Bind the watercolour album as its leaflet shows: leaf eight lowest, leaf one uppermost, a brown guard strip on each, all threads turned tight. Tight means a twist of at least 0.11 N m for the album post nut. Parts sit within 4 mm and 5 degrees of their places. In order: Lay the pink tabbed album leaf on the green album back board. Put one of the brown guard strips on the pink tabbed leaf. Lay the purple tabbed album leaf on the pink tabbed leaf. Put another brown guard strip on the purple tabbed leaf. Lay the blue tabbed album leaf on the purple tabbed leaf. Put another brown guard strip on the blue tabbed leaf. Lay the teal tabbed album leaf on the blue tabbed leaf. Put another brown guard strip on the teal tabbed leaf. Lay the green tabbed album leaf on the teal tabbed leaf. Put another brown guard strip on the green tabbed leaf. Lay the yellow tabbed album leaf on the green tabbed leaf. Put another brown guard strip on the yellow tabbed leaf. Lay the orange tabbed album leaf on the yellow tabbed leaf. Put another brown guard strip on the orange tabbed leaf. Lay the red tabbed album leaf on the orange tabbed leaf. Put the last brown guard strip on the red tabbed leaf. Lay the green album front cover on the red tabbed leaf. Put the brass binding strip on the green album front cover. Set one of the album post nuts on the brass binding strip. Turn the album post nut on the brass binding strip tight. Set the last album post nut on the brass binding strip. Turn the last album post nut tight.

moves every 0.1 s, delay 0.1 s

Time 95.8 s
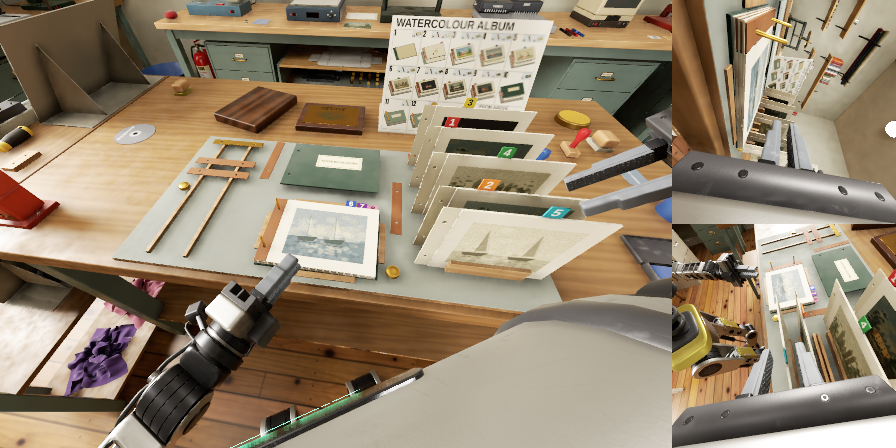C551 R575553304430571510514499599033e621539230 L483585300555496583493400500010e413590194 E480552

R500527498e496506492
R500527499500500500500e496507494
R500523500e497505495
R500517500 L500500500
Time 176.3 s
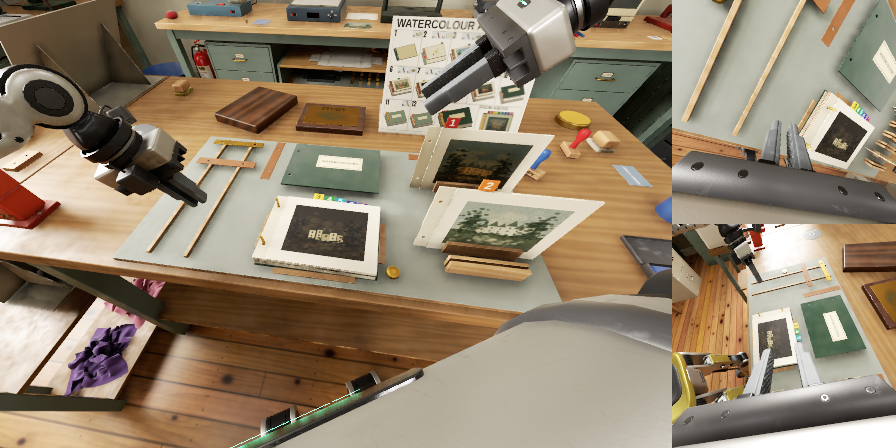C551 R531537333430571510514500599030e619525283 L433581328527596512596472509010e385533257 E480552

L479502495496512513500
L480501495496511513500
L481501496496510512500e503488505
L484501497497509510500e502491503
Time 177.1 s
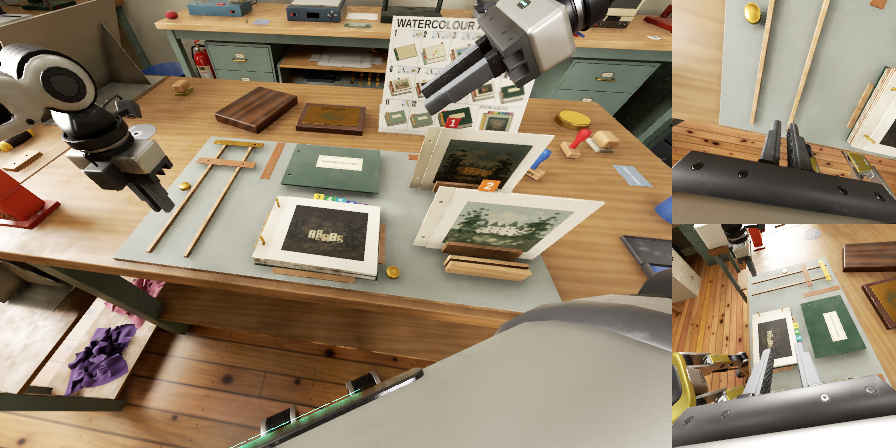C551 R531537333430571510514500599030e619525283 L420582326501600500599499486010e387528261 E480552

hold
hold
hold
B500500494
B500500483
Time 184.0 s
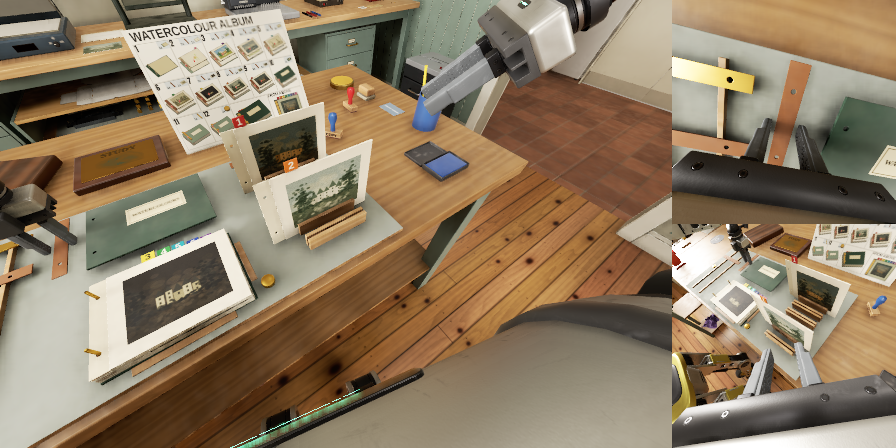C551 R531537333430571510514500599030e619525283 L357604319500600500584500554034e383538252 E480552

hold
L500501500500500500466
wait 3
L500498500
L499491500
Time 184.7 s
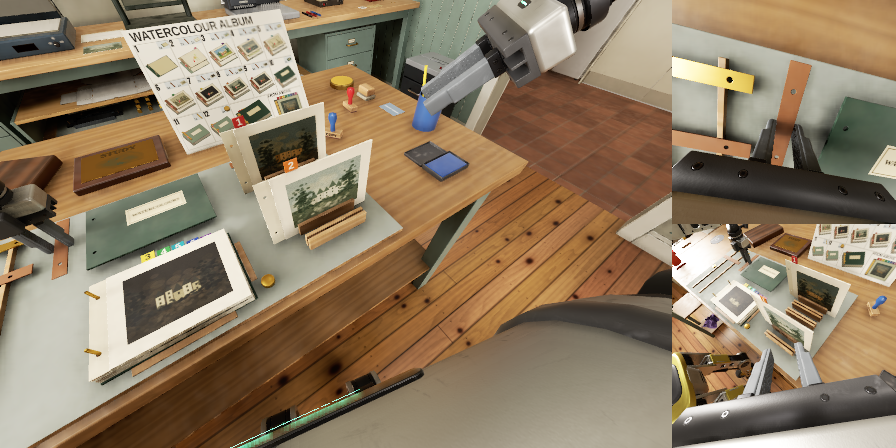C551 R531537333430571510514500599030e619525283 L357604319500600500584500554023e382538252 E480552

L501481499
L506473495
L513472488
L524479478
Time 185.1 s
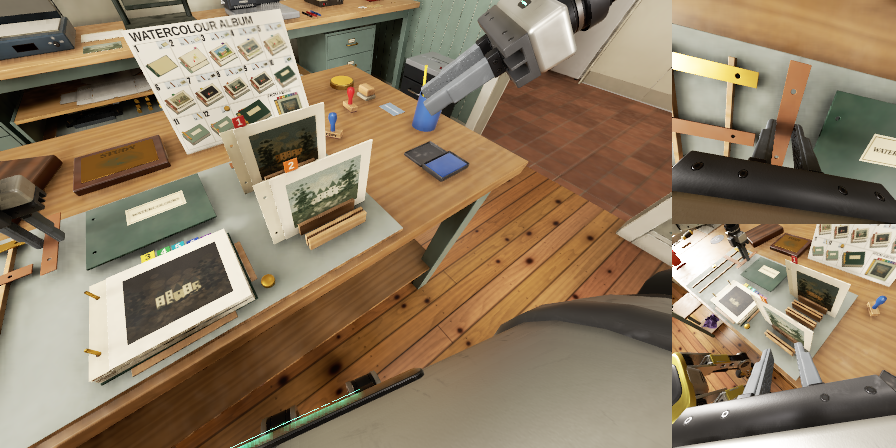C551 R531537333430571510514500599030e619525283 L360593316499600501584500554023e379534247 E480552

L532488470
L535492467
L536493466
L536492467e493493468
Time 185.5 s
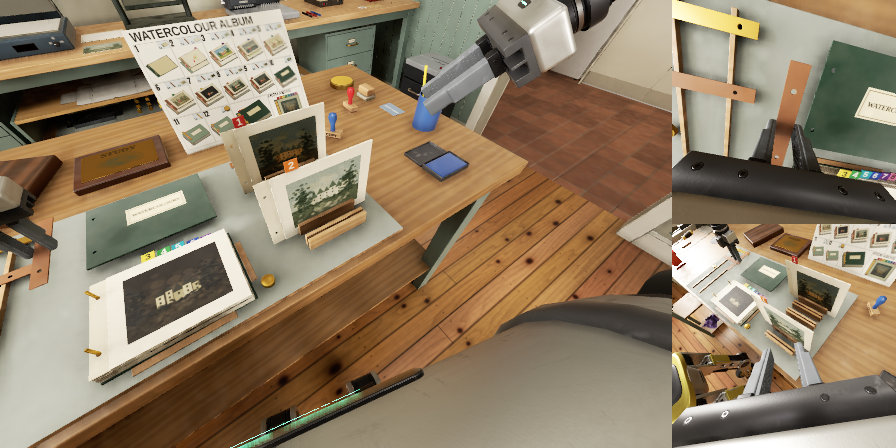C551 R531537333430571510514500599030e619525283 L375589303499600501584500554023e374532230 E480552

L536492467
L535493468
L533493469499500499500
L531495471
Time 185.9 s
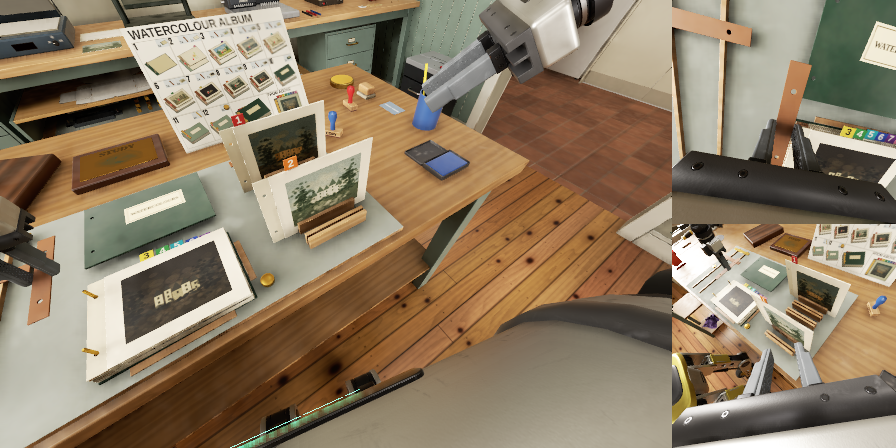C551 R531536333430571510514500599030e619524284 L388585290499600501584500554023e372529218 E480552

L527498475
L521504481
L514509487
L507512494
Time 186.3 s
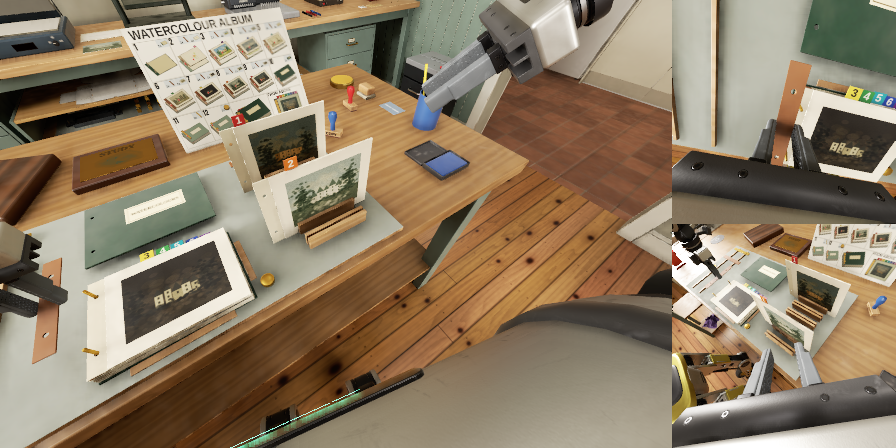C551 R531536333430571510514500599030e619524284 L399585280500600500584500554023e372529213 E480552

L503511498
L501507500
L500502500
hold
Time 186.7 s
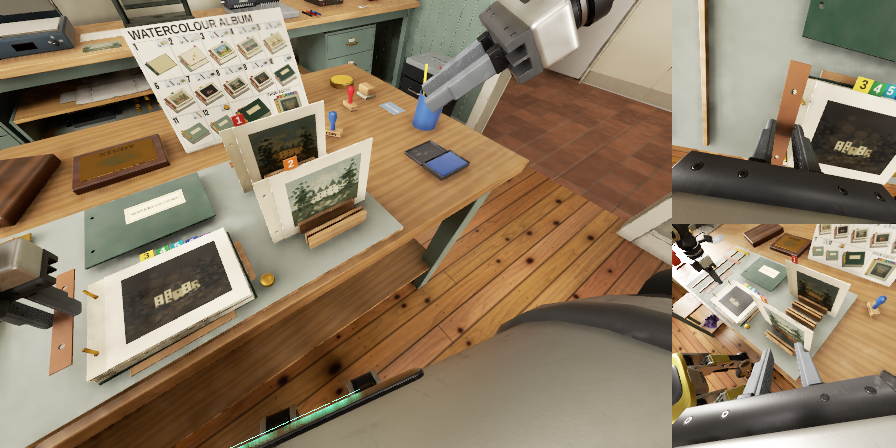C551 R531536333430571510514500599030e619524283 L400589279500600500584500554023e372530213 E480552

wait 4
L501500500
L503500500
L504501500
L505501500
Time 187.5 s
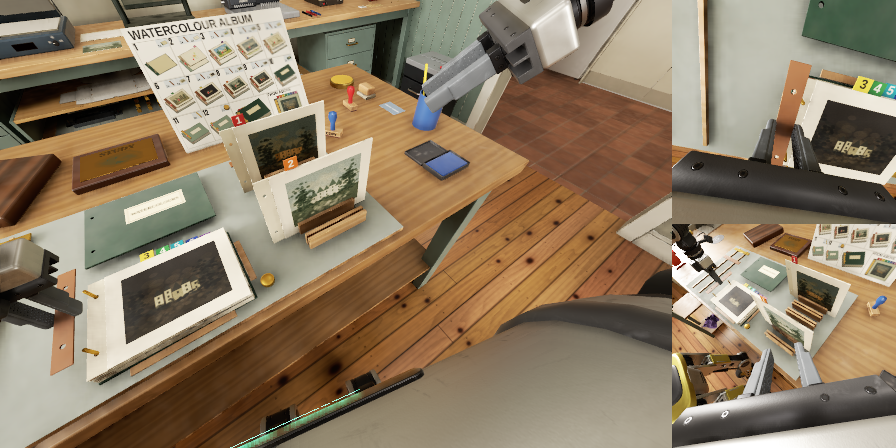C551 R531536333430571510514500599030e619524283 L401589279500600500584500554023e372530213 E480552

L506501499
L506501499
L505501500
L505501500500501500500
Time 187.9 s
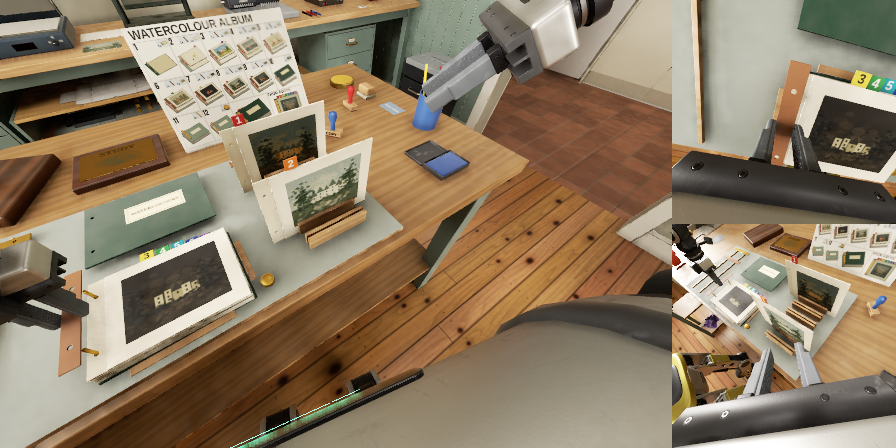C551 R531536333430571510514500599030e619524283 L404589279500600500584500554023e372530214 E480552

L505501499
L505502499
L504503500
L502504500
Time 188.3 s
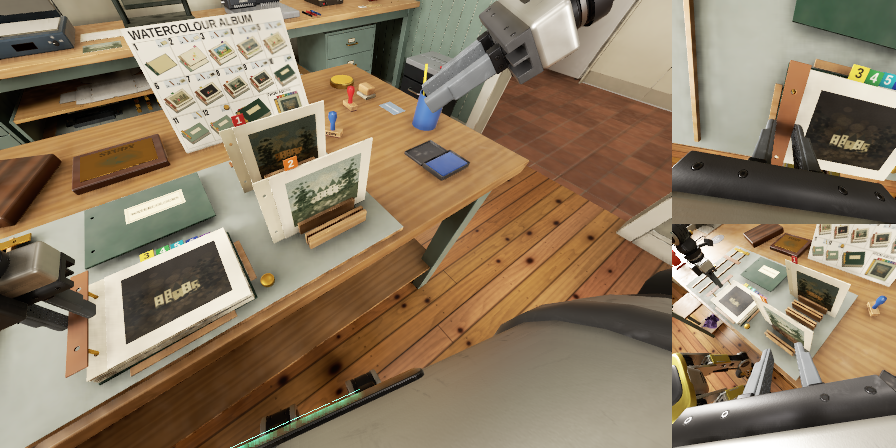C551 R531536333430571510514500599030e619524283 L406590279500600500584500554023e372531215 E480552

L501505500
L500505500
L500505500
L500505500
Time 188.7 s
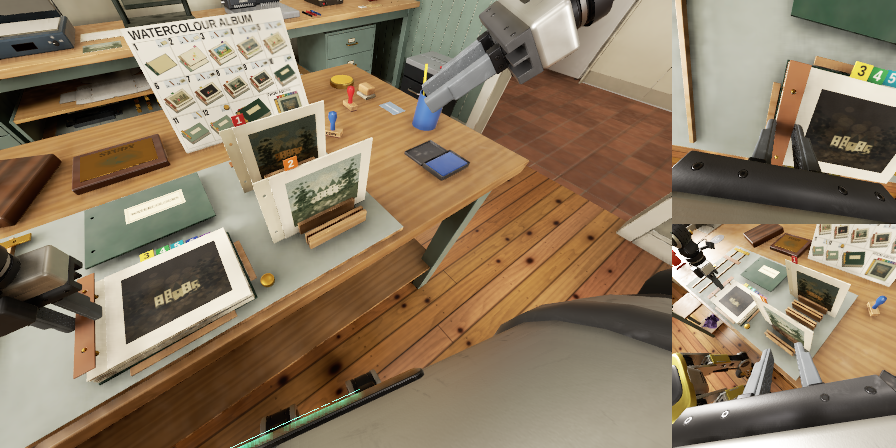C551 R531536333430571510514500599030e619524283 L406592279500600500584500554023e372531215 E480552

L500506500
L500506500
L500505500
L500505500
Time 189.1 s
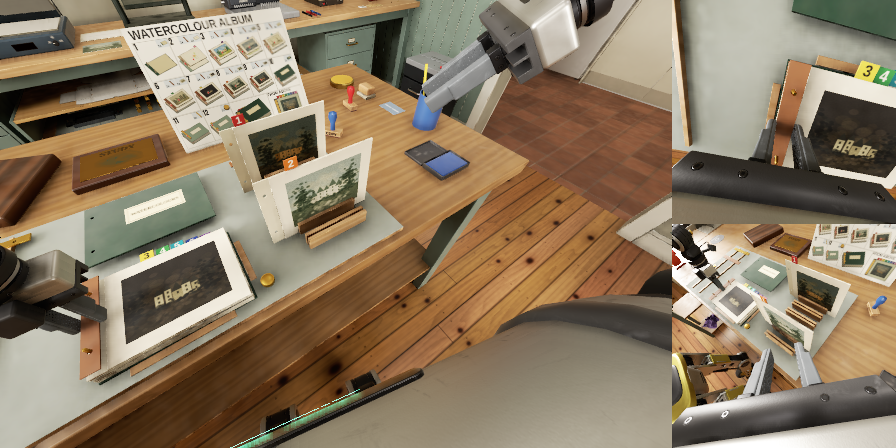C551 R531536333430571510514500599030e619524283 L406595278500600500584500554023e372532215 E480552

L500505500
hold
hold
L500500500
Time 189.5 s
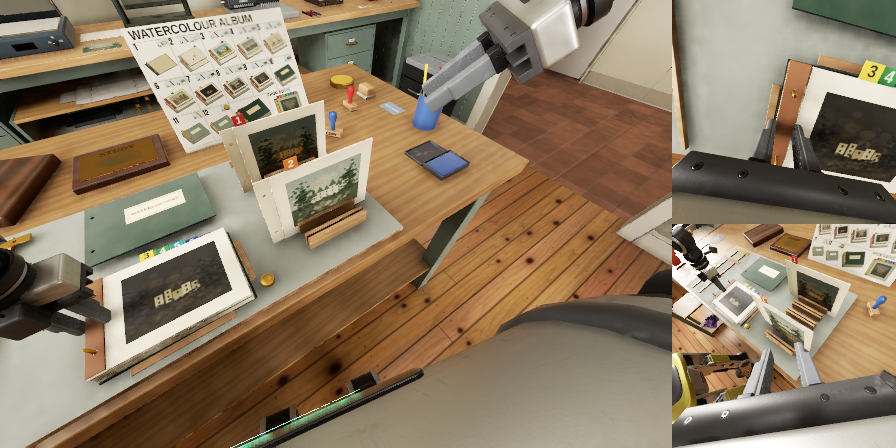C551 R531536333430571510514500599030e619524283 L406596279500600500584500554023e372532215 E480552

hold
hold
L500500500500500500510
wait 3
L500497500
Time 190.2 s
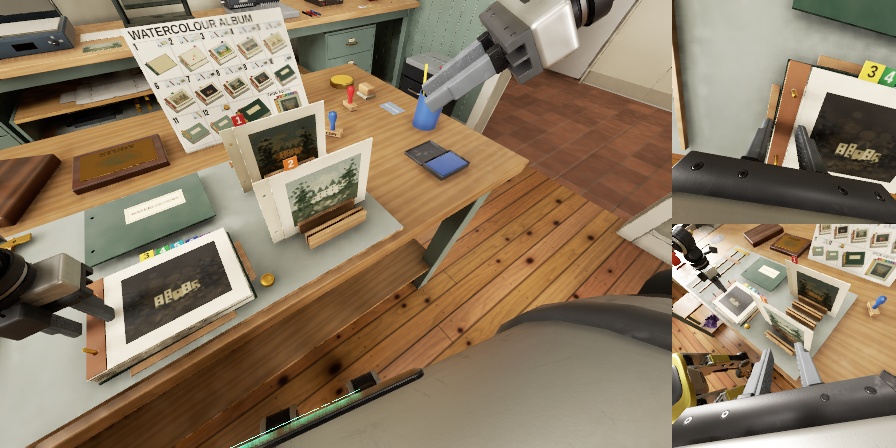C551 R531536333430571510514500599030e619524283 L406596279500600500584500554033e372532215 E480552

L500488500
L502479501e500491502
L507472502
L514471504
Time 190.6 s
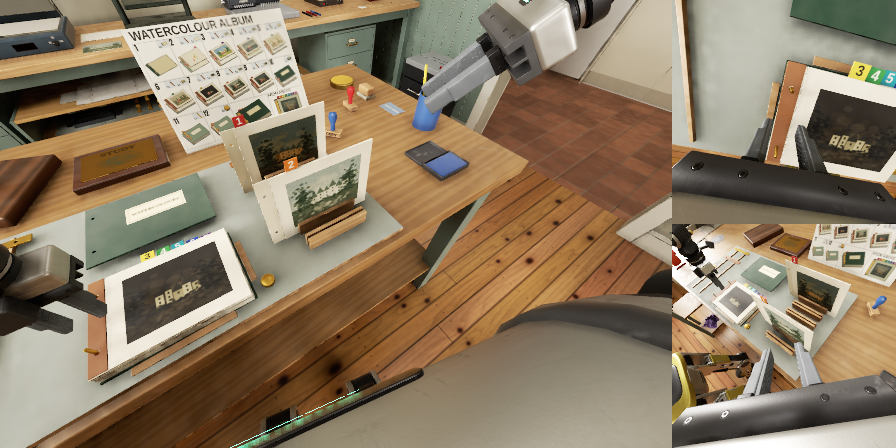C551 R531537333430571510514500599030e619525283 L407589279500600500584500554033e372530216 E480552

L522476506
L526482508
L525486507
L521488506
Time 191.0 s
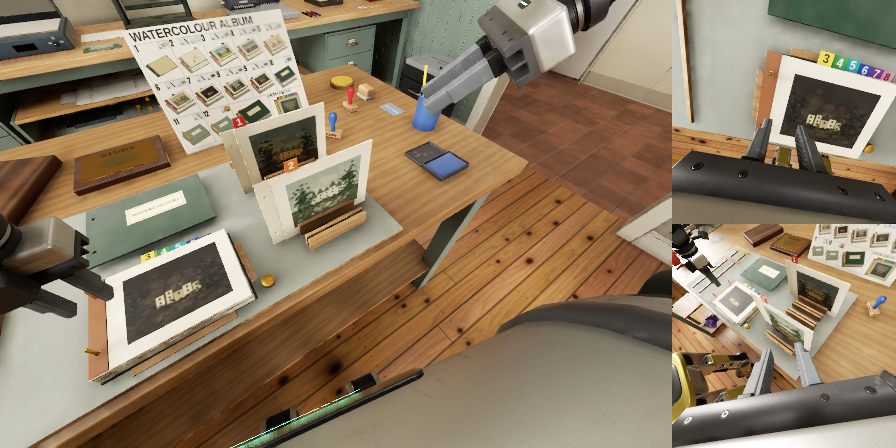C551 R531537333430571510514500599030e619525283 L419579282500600500584500554033e373529225 E480552

L517491504
L512494503
L506497502
hold
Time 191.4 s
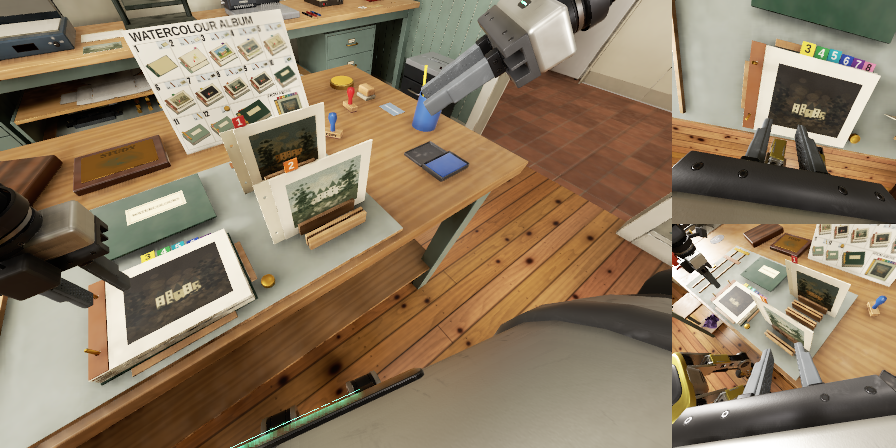C551 R531537333430571510514500599030e619525283 L423577283500600500584500554033e374528231 E480552

hold
hold
B500500504
B500500515
B500500528
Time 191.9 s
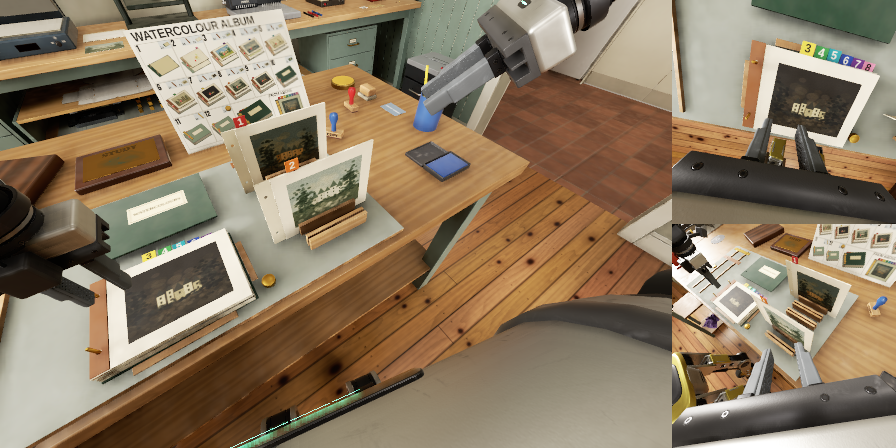C551 R531537333430571510514500599030e620525282 L423577283500600500584500554033e374528232 E480552

R499500500 L499500499 B500500540
R499500500 L499500499 B500500551
R499500500 B500500560
B500500567
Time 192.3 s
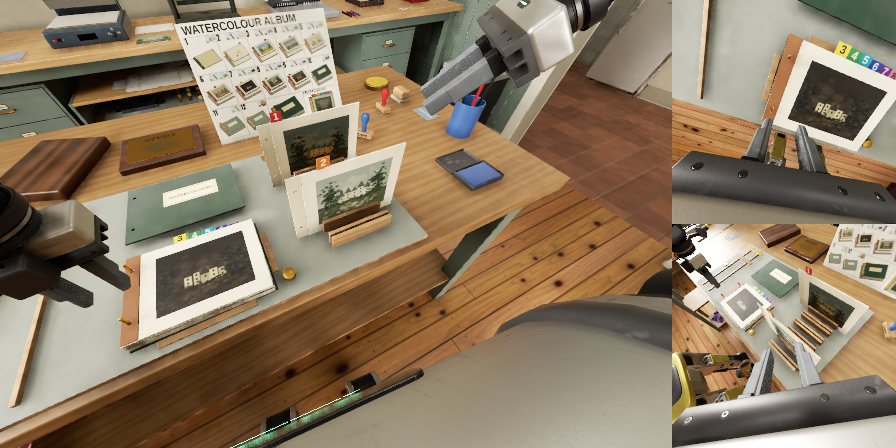C551 R530537333430571510514500599030e619525283 L423577283500600500584500554033e374528231 E480552

B500500571
B500500574
L500500499 B500500574
B500500571
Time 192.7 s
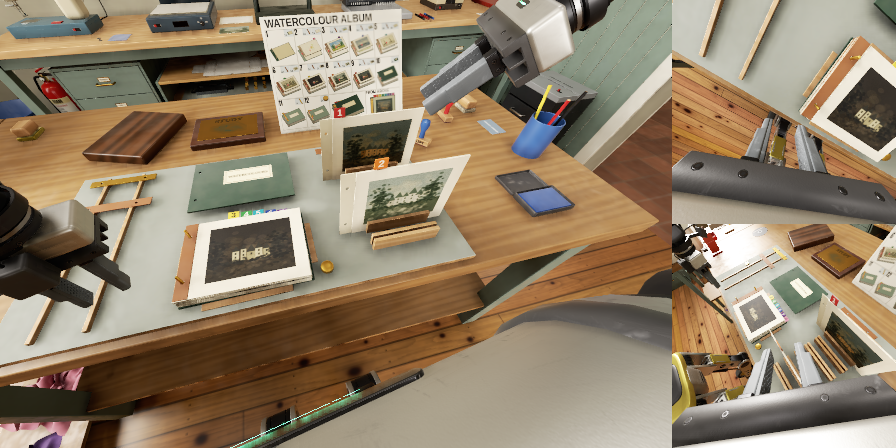C551 R530537333430571510514500599030e619524283 L423577283500600500584500554033e374528230 E480552

B500500566
R500500500 B500500559
B500500550
L500500501 B500500539
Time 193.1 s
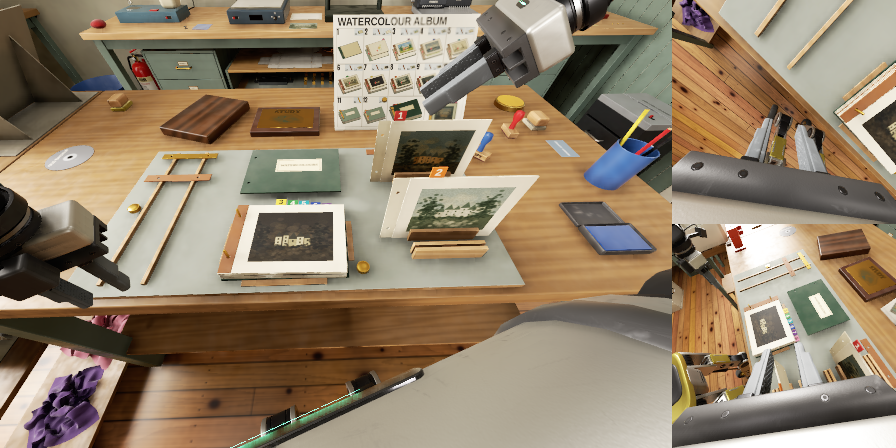C551 R530537333430571510514500599030e620524282 L423577283500600500584500554033e374528232 E480552

R501500500 B500500527
B500500514
R502500500 L501500501
hold
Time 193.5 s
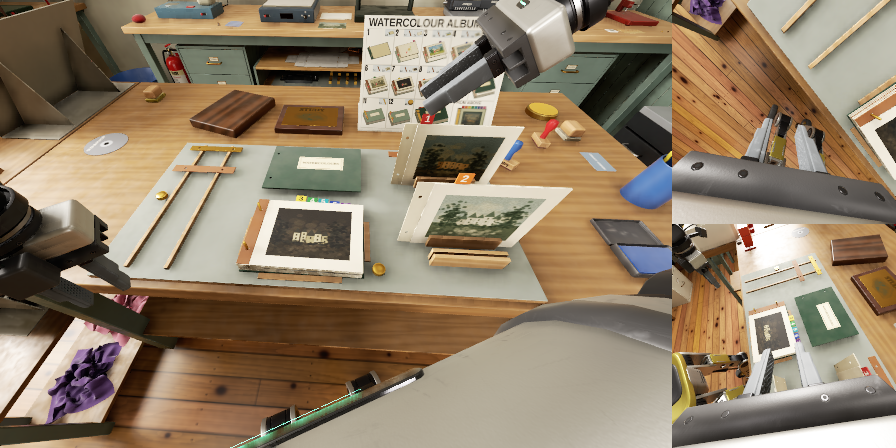C551 R531537333430571510514500599030e619525283 L423577283500600500584500554033e374528231 E480552

L500500500
hold
hold
hold
R505501498 L507500506503499497497
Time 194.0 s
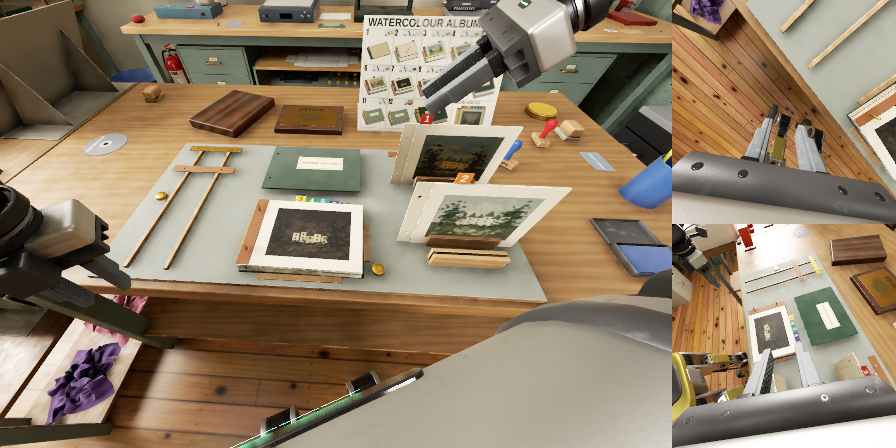C551 R531537333430571510514500599030e619525283 L423577284501600501584499554031e374528231 E480552

R510503495500499500500 L515501513506499494500
R514504493 L521501518509499491500
R517505492500498500500 L526501522512498489500
R520506491 L528501524513498489500
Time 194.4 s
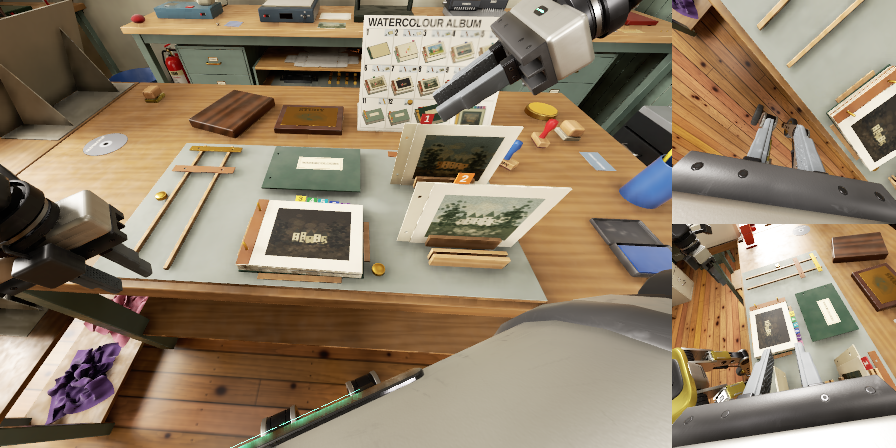C551 R538539330430570509512499599030e622527278 L433577292515598516581479554030e374530233 E480552

R523507490500498500500 L529501525513498488500
R524507489500498500500 L529500525513497487500
R525507489499498499500 L529500525514497488500
R525508489499498499500 L529500525514498488500
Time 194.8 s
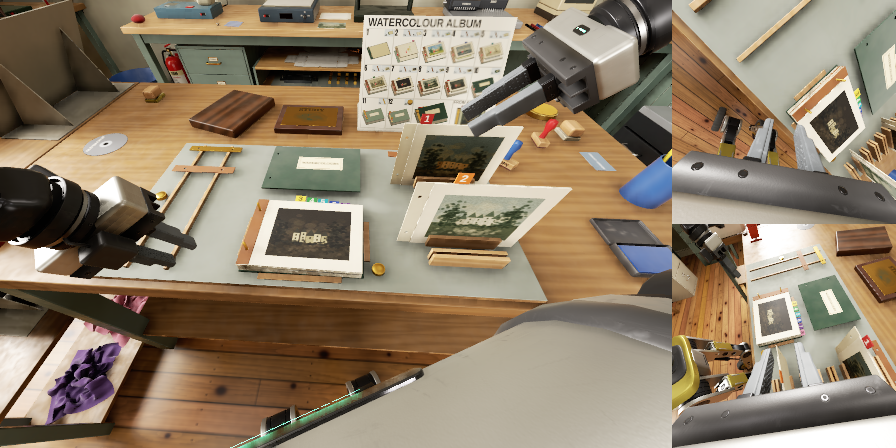C551 R548542325430571507509500600030e624532268 L446577303531588536573454550030e375535236 E480552

R525509490500498500500 L529499525513498488500e504510509
R524509491500498500500 L528499525513497488500
R522510493 L528499525514498487500
R519510495500499500500e500509487 L527499524514498487500
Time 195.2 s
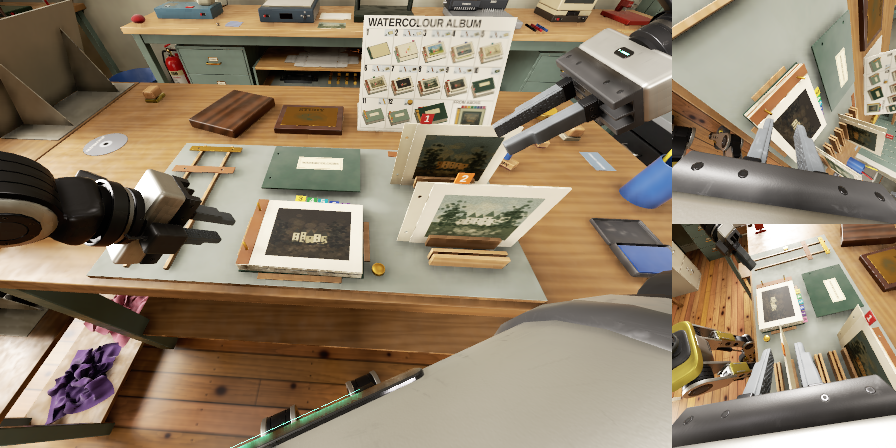C551 R559546321429571505507500600030e625535259 L459577314545572553561432541030e377541240 E480552

R518510496 L527498523513497488500
R516510498 L525496521513498488500
R514509498 L522495518513498488500
R512508499 L519493513513498488500
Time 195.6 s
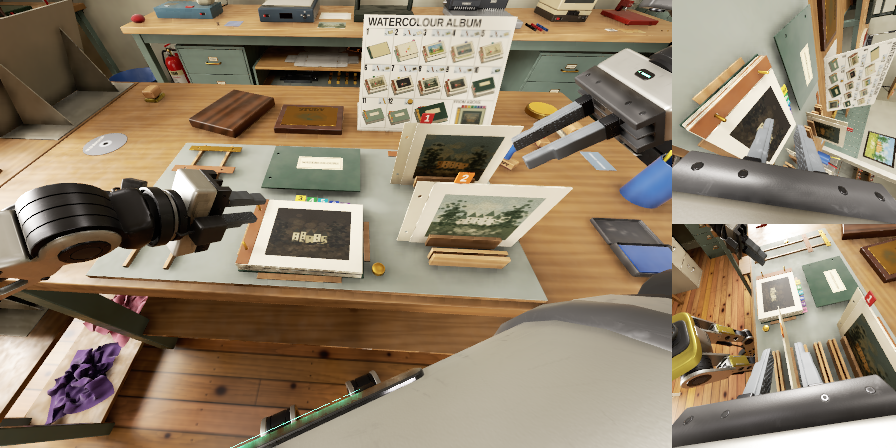C551 R565550320429570505507500600030e625538254 L468575322554554565547417529030e381551243 E480552

R510508499 L517491508514499487500
R508507499 L514489502514500487500
R506505500 L510486497513500488500
R504502500 L507483493513500488500
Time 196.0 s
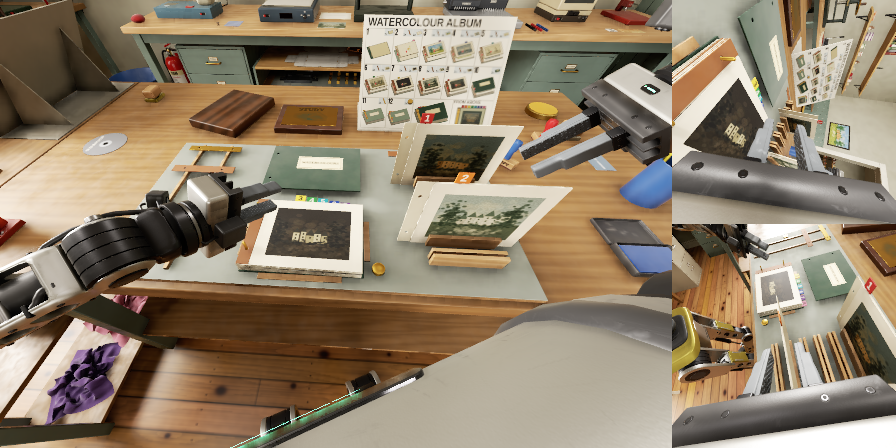C551 R569553320429570505507500600030e625538252 L475570324561528574530405511030e385562238 E480552

L505482490513500487500
L503482487513500487500
L503482486514501488500
L503482486513501489500
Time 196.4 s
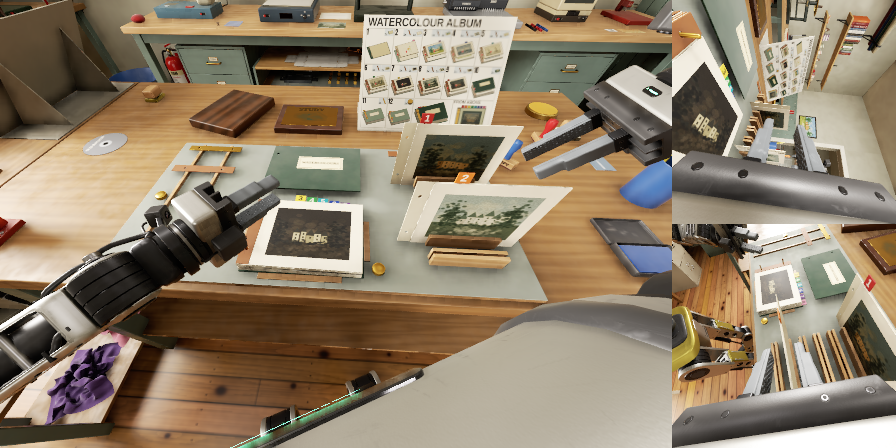C551 R569553320429570505507500600030e625538251 L477562318565501576511401491030e390573227 E480552

L502484487511500489500
L501486489510500490500
L501488491509500492500
L501491493507500494500
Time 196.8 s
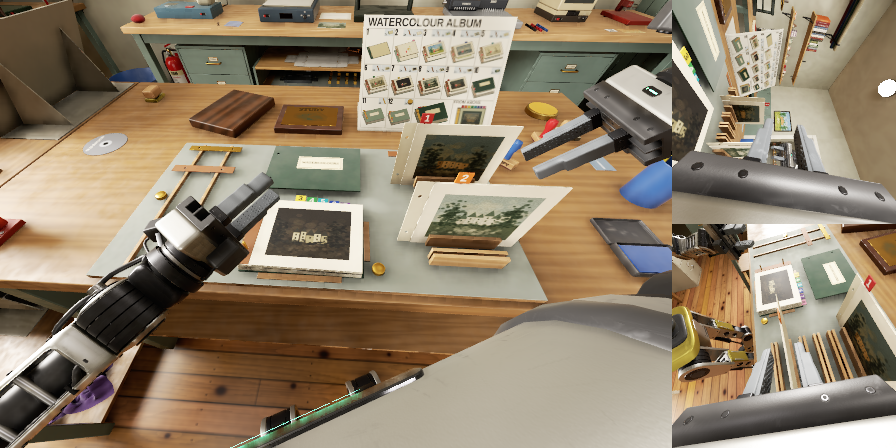C551 R569553320429570505507500600030e625538251 L477555313563478574496403475030e397582218 E480552

L501494495505501496500
L500497497
L500499499500500499500
hold
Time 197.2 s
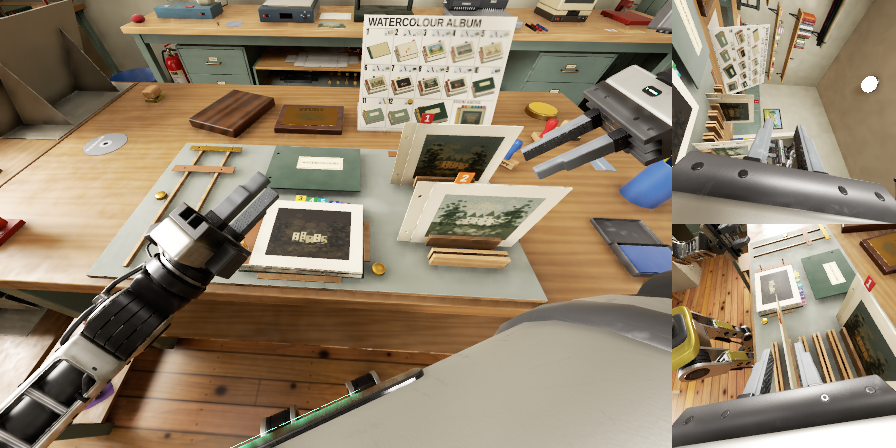C551 R569553320429570505507500600030e625538251 L477554311563474573493404472030e399584216 E480552

hold
R500511500
R500522499499499500500
R500527499e499504494
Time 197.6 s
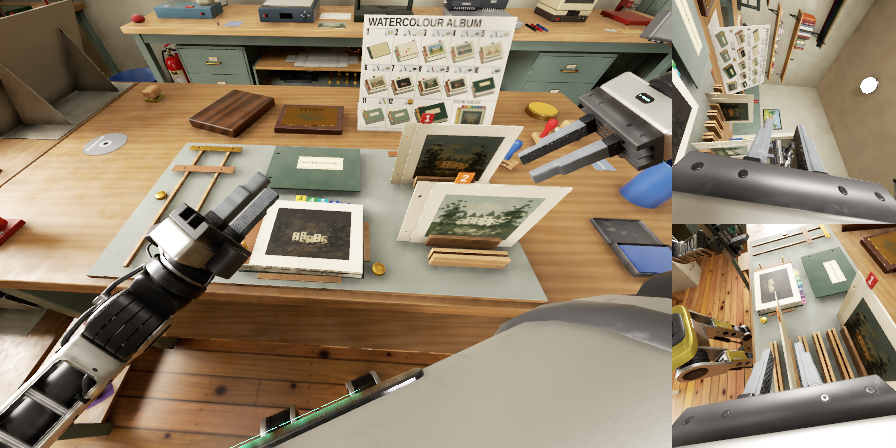C551 R569559320429571504506501600030e625538250 L478554311563474573493404472030e399584216 E480552

R500527499e499505493
R500523499e499503495
R500517500
R501509501
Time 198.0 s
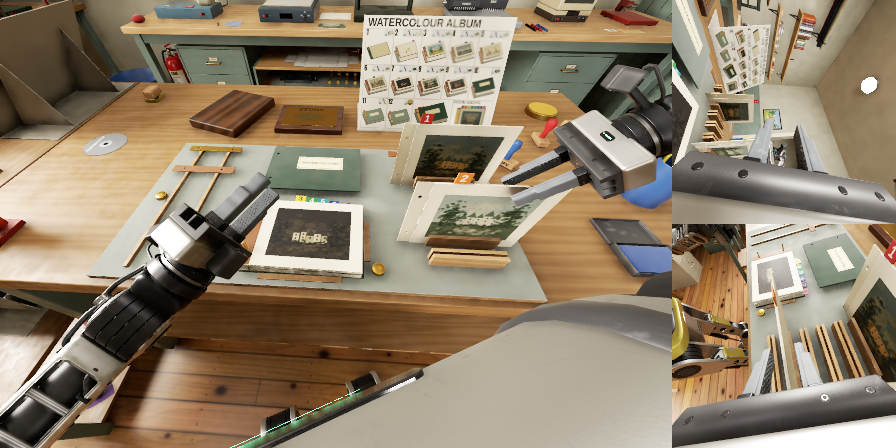C551 R569569320429570504506501600030e624540248 L478554311563474573493404472030e399584216 E480552

R501503500
hold
hold
R500500500500500500470
hold
